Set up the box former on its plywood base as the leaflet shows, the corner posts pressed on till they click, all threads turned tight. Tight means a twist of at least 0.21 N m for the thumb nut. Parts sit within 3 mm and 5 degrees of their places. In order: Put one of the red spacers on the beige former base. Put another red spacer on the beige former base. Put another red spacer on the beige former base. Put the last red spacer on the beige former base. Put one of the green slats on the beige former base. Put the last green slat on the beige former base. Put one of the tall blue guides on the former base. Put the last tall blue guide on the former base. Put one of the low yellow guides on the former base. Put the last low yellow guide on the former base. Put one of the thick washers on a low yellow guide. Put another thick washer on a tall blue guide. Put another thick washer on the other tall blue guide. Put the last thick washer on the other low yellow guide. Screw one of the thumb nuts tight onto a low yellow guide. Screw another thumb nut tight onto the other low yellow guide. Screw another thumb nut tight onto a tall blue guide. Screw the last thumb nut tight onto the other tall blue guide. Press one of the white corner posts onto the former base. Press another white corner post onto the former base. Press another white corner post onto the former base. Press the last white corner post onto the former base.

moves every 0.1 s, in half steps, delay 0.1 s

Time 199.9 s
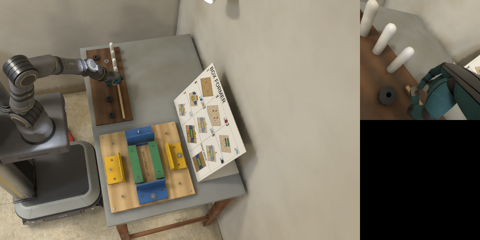C561 R451835478500600500593500537009t515523591i515553592m506537554e387739420

B500497500
B502487500
R501498498 B504473500
B506458500
B508447500
B509440501
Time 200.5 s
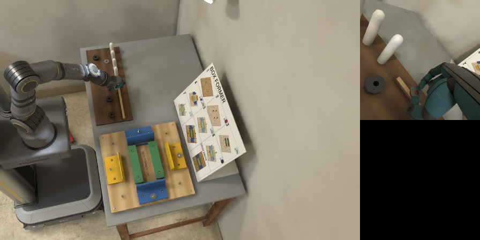C561 R454835469501600500593500537009t515523591i515553592m506537554e390739411

B510436501
B509437501
B509441500
B507450500
B506462500
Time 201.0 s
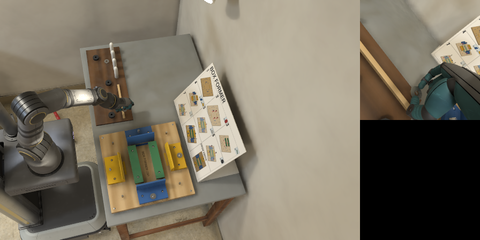C561 R468835438500600500593500537009t515523591i515553592m506537554e404739378

B503476500
hold
hold
hold
hold
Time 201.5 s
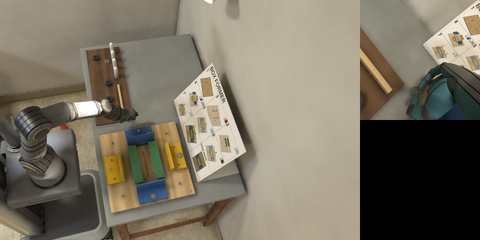C561 R471835431500600500593500537009t515523591i515553592m506537554e407739373

hold
R516488484500498500500t501503498i500496498
R531478468500494500500
R552472448500490500500
R565476435500486500500
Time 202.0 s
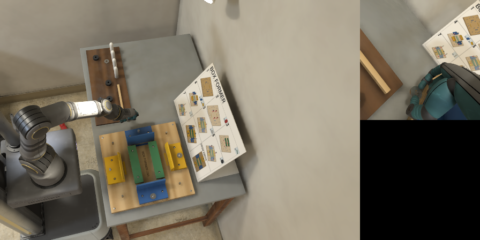C561 R473833428500600500592500539009t516523591i515553592m506537554e405738372

R563490439500488500500
R552504448500490500500
R532510466
R517510482500496500500
R507504493
